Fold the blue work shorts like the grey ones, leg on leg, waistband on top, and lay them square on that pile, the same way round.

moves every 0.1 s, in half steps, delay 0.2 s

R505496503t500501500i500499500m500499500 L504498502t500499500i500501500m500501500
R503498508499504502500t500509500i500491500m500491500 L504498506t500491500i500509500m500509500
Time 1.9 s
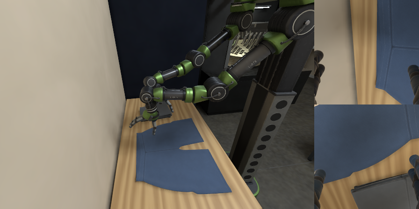C531 R502641461500600500400500500126t500425646i512574647m488574647e562559492 L473641413452588500588548499126t500575645i512426647m488426647e571578412

R496500516501508503500t500512500i500488500m500488500 L505498512502496501500t500488500i500512500m500512500
R492502525503512504500t500511500i500489500m500489500 L507498517t500489500i500511500m500511500
R487502529502516505500t500502500i500501500m500501500 L509500522502494501500t500489500i500511500m500511500
R486502536504518506500t500507501i500495501m500495501 L510500525502492501500t500489500i500511500m500511500
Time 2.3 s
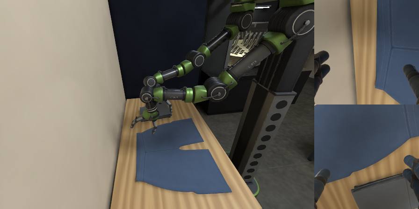C531 R502641461500600500400500502116t500433646i512565647m488565647e562560493 L473641413452588500588548500116t500567646i512434647m488434647e571578413

R485504539504520506500t500503499i500497499m500497499 L511500528504492502500t500489500i500511500m500511500
R483504543504522506500t500503499i500497499m500497499 L512500529504490502500t500498500i500501500m500501500
R483504547504526506500t500500499i500498499m500498499 L511500530504490502500t500490500i500507500m500507500
R482504549504528509500t500509501i500494501m500494501 L512500533504490502500t500499500i500501500m500501500
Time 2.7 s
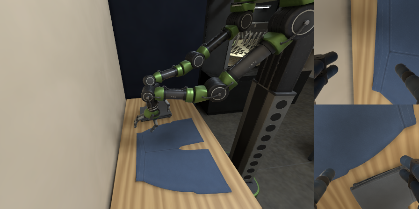C531 R499642466497600502401497512102t500440646i512560648m488560648e562561496 L474641417452588500587548504090t500554646i512447647m488447647e572580414

R480504553504528509500t500501500i500499500m500499500 L514500534505490503500t500490500i500508500m500508500
R481504555504530509500t500499500 L517502538505488503500t500500499i500501500m500501500
R482504558504532509500 L519502539506488501500t500493500i500505500m500505500
R482504562504534509500 L520500539506488501500t500503500i500499500m500499500
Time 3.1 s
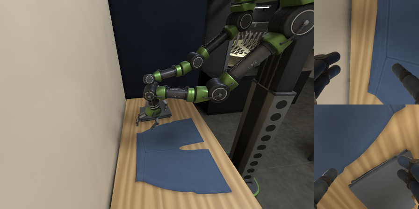C531 R494643475493600506404492528095t500444646i512556647m488556647e562564500 L476642423451587499586549511077t500547646i512452647m488452647e575581416

R483506565504536509500 L522500540506488501500t500503500
R483504570505538507500 L525502544506486501500
R483504570504540506500 L525500544504486500500
R485504573504540506500 L528502546507486499500
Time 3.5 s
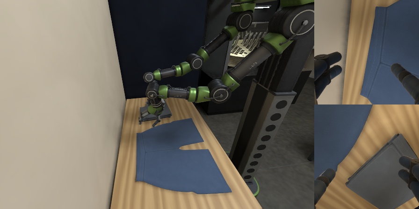C531 R491644485490599510412486546099t500441646i512558647m488558647e564568506 L479642429450587498585549519078t500548646i512453647m488453647e578584418

R487504574503542508500 L530502547507486499500
R491502576503542508500 L533502546508484497500
R494502578503544508500 L533502546508484497500
R496502579504544506500 L536502548508484497500
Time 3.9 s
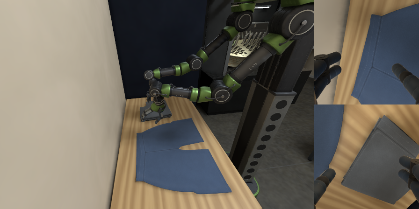C531 R488645497489598514426482565099t500441646i512558647m488558647e565571512 L483643437451587497583548528079t500549646i512452647m488452647e581586420

R498502580504546506500 L537500546508484497500
R500500579502546505500 L541500548506486496500
R503500578501548507500 L542500546507486495500
R506500577501548507500 L544500547507486495500
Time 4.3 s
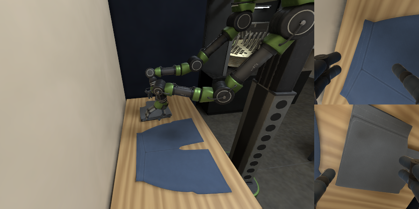C531 R486646510490598519445479581099t500441646i512558647m488558647e568574518 L488643444453588496581545537079t500549646i512452647m488452647e585588422

R508500578500548504500 L544502545508484493500
R510498577498548504500 L547500544510484494500
R513498576498548504500 L548500542508484493500
R515498573497548505500 L551500541508486493500
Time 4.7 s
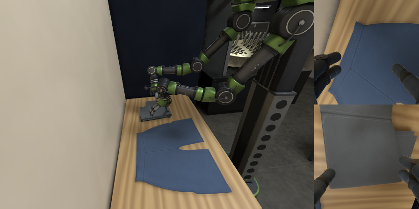C531 R487646523493597521470478593099t500441646i512558647m488558647e572578524 L495643452456590496579541546079t500549646i512452647m488452647e589591424

R518498570497548505500 L551500541508486493500
R519496568496546504500 L552500540508486493500
R520496566496546504500 L552500540506486492500
R522494563496546504500 L553498538507486490500
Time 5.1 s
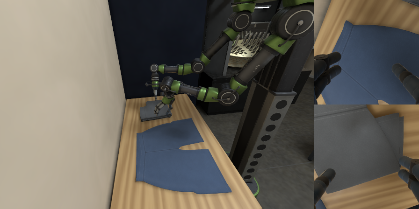C531 R489646535496598521496479598099t500441646i512558647m488558647e576582529 L503644459460591496576536554079t500549646i512452647m488452647e594593425

R523494561494544504500 L552498535507488490500
R523494556494544504500 L553498533507488490500
R524494555494542504500 L553498532507488490500
R524494550494542504500 L553498532505488489500
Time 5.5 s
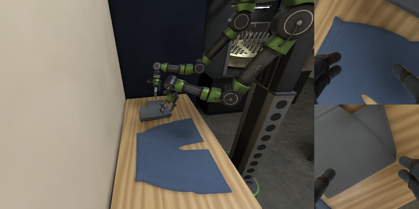C531 R492646546499598518522482596099t500441646i512558647m488558647e581585534 L511644465465593497573530561079t500549646i512452647m488452647e599595425

R525492548492540503500 L552496531505490489500
R524492546492538503500 L551496528505490489500
R523492543492536503500 L550496525505490489500
R523492539492534503500 L547496522505490491500
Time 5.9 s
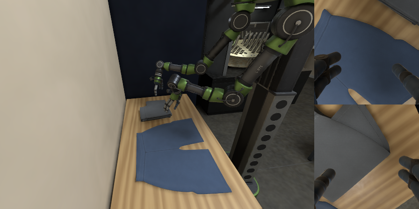C531 R496645554502599514544487589099t500441646i512558647m488558647e586587537 L520643471470595498571524567079t500549646i512452647m488452647e603596426

R522492536492532503500 L545496521505492491500
R521490533494532504500 L546496519505492491500
R522492531494530504500 L543496517503492490500
R521492529494528504500 L541496516503494490500
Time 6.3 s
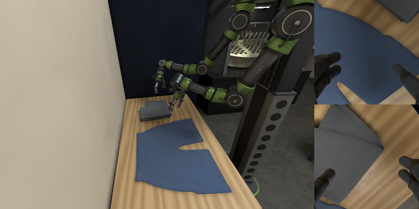C531 R499644561502600509561492579099t500441646i512558647m488558647e590589539 L528643475476597499568518571079t500549646i512452647m488452647e606597426

R518492527494526504500 L539496515502494492500
R518492522492524503500 L536496514504494493500
R517492520494522504500 L533496510504494493500
R516492517494518504500 L531496509504496493500
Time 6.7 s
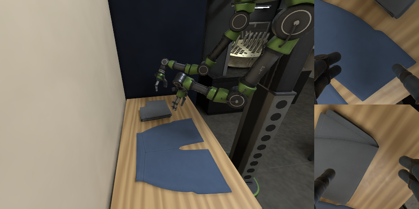C531 R502643566501600505573496569099t500441646i512558647m488558647e593591541 L534643478480598499566514574079t500549646i512452647m488452647e609598425

R514492516495518502500 L529496508501496494500
R512492513 L521496506
R508496506497508501500
L506498501
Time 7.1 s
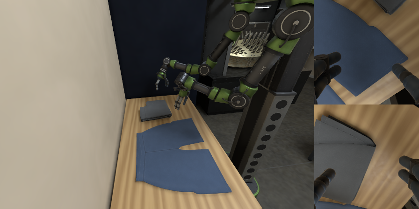C531 R504642569500600501579499561099t500441646i512558647m488558647e596592541 L538642480484599500565511576079t500549646i512452647m488452647e611599425

hold
hold
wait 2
R504496497 L504498497
L504498496
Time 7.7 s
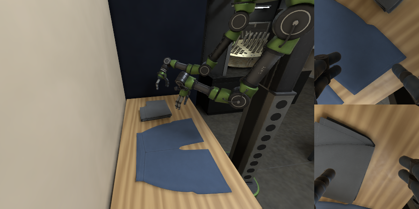C531 R505642570500600500581500558099t500441646i512558647m488558647e597592542 L540642480485599499564510576079t500549646i512452647m488452647e612599425

R504496496
hold
hold
hold
hold
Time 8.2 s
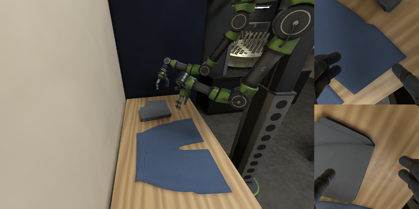C531 R505642570500600500581500558099t500441646i512558647m488558647e597593542 L540642480485599499564510576079t500549646i512452647m488452647e612599425

B500501503
B501502510
L502498496 B502504519
B504506529
R500496496 B505508539
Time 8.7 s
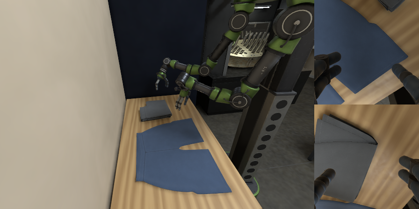C531 R503642566500600499580500560099t500441646i512558647m488558647e596593540 L540642477485599499563511577079t500549646i512452647m488452647e612599424

B505510548
B506512555
B507514561
B507515567
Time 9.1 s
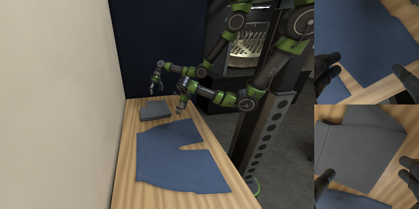C531 R489642542500600500572500570099t500441646i512558647m488558647e586593530 L537642458485599497552510585079t500549646i512452647m488452647e616599416

B507516572
B507516576
B508517578
B508517579
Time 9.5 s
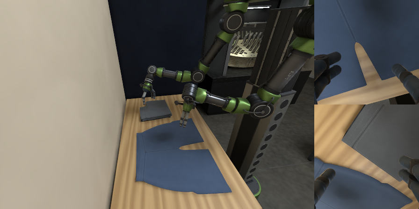C531 R474642498500600500555500583099t500441646i512558647m488558647e572593508 L539642427486599494533510594079t500549646i512452647m488452647e624599402

B508517579
B508517577
B508516574
B507515571
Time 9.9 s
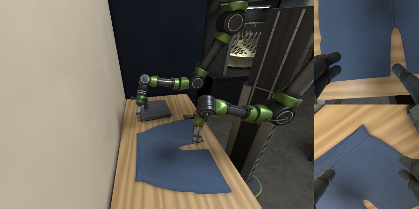C531 R469642446500600500534500594099t500441646i512558647m488558647e561593479 L549642392488599491510510599079t500549646i512452647m488452647e637599389

B507514566
B506513559
B505511551
B505510543
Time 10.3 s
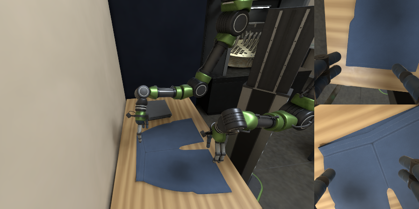C531 R475641401500600500513500599099t500441646i512558647m488558647e558593451 L564642365490599489489510599079t500549646i512452647m488452647e652599380

B504508535
B503505526
B502503516
L501498503500500500500 B501501507
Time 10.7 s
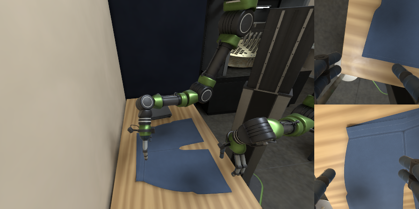C531 R483641375500600500501500600099t500441646i512558647m488558647e559593434 L576642350491599488476510597079t500549646i512452647m488452647e662599376

hold
L501498503
hold
hold
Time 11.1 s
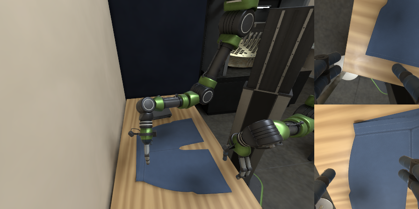C531 R484641371500600500498500600099t500441646i512558647m488558647e559593430 L578642348492599487474510596079t500549646i512452647m488452647e664599376

hold
hold
R502506501e498508499 L502508501e498508499
R504520502e498522499 L502522501e498522499
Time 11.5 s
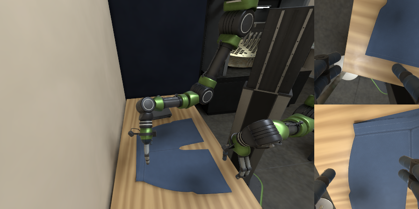C531 R484641371500600500499500600099t500441646i512558647m488558647e559593430 L577642348492599487474510596079t500549646i512452647m488452647e664599376

R504540502e498538499 L504540502e498538499
R504556502e498548499 L504556502e498548499
R503562499e498552499 L504562500e500554500
R503558499e498554499 L503560499e498554499
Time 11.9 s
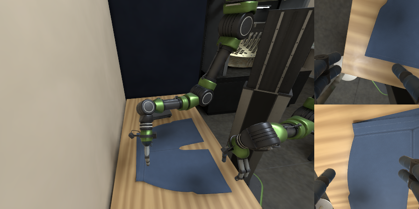C531 R484646371500600500499500600099t500441646i512558647m488558647e559595430 L577646349492599487474510596079t500549646i512452647m488452647e664602376

R502556501e498554499 L503558499e498554499
R502552501e498554499 L502552501e498554499
R504554502e498554499 L504554502e498554499
R504552502e498554499 L504552502e498554499
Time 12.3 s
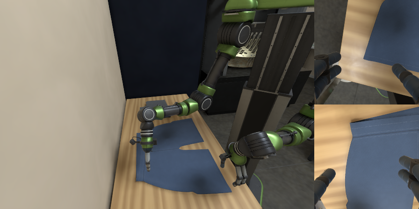C531 R484655371500600500499500600099t500441646i512558647m488558647e559604430 L577655348492599487474510596079t500549646i512452647m488452647e664611376

R504552502e498554499 L502552501e498554499
R503542499e496554498 L503544499e496554498
R503528499e496542498 L503530499e495544497
hold
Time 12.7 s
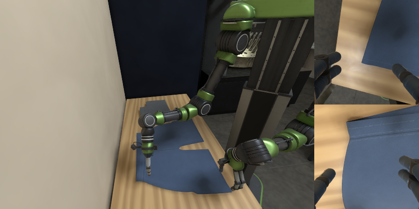C531 R484664371500600500499500600099t500441646i512558647m488558647e560613430 L577664349492599487474510596079t500549646i512452647m488452647e664620376

hold
hold
hold
R500500500t500504500i500495500m500495500 L502502501t500495500i500504500m500504500
